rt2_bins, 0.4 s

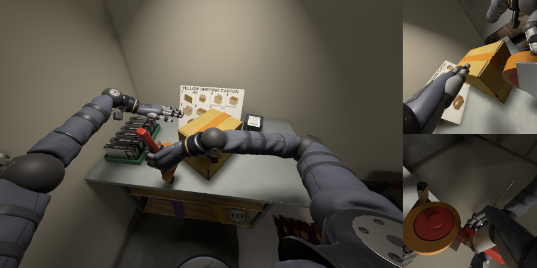R 479 22 1032, 82 50 -27, -57 76 -33, 16, tips 16 28 125, 23 60 126, 5 58 123, -12 55 121, -27 56 109. L 656 -20 1007, -1 -28 -96, 5 96 -28, 30, tips 55 -104 74, 27 -144 97, 5 -153 102, -18 -145 98, -40 -125 83. Base. Head -19 41. Camera 132 -27 1397, 71 -24 -66, -33 -95 0

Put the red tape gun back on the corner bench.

0 117 111 214 128 120 124 254 128 128 128 128 128 128 128 128 128 128 128 128 128 128 128 128 128 128 128 128 128 176 128 128 128 128 128 128 128 128 128 128 128 128 128 128 128 128 128 128 128 128
